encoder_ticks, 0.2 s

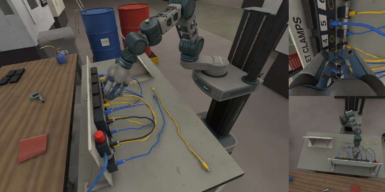R joints 30 -61 27 87 19 32 -122, 732 116 220, 58 2 -82, -60 68 -41, 0, tips 0 -4 157, 14 0 160, 0 13 160, -11 0 158. Torso joints 588. Base. Camera 693 653 632, -18 -74 -65, -96 28 -6
2393,1357,2355,3041,2264,2415,661,0,0,-4,157,14,0,160,0,13,160,-11,0,158,588,0,0,2048

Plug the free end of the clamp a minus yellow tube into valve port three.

2389,1361,2353,3034,2266,2421,657,0,0,21,139,-31,0,125,0,-31,125,28,0,127,588,0,0,2048
